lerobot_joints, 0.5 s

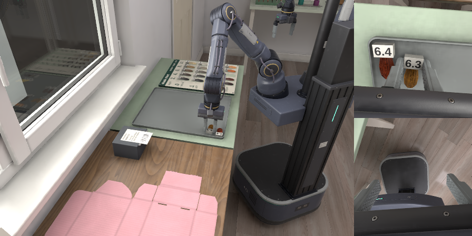R joints -25 11 5 106 -19 74 37, 360 -108 241, 0 0 -100, 0 -100 0, 110. L joints 69 27 -53 108 45 45 -1, -67 563 20, 0 0 -100, 58 81 0, 30. Torso joints 430. Base. Camera -992 1068 815, 77 -29 -58, -35 -94 0
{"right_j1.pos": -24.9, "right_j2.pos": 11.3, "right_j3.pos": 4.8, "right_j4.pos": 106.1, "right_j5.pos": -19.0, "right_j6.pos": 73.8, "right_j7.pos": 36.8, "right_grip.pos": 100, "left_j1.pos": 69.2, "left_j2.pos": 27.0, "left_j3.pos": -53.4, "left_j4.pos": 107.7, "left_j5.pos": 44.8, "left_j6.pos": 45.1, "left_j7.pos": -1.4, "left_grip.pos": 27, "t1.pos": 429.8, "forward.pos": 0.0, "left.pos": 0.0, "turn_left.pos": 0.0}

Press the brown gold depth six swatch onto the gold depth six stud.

{"right_j1.pos": -24.9, "right_j2.pos": 11.4, "right_j3.pos": 4.8, "right_j4.pos": 106.1, "right_j5.pos": -19.0, "right_j6.pos": 73.8, "right_j7.pos": 36.8, "right_grip.pos": 100, "left_j1.pos": 59.7, "left_j2.pos": 18.6, "left_j3.pos": -60.1, "left_j4.pos": 109.4, "left_j5.pos": 34.5, "left_j6.pos": 47.3, "left_j7.pos": 5.0, "left_grip.pos": 18, "t1.pos": 429.8, "forward.pos": 0.0, "left.pos": 0.0, "turn_left.pos": 0.0}
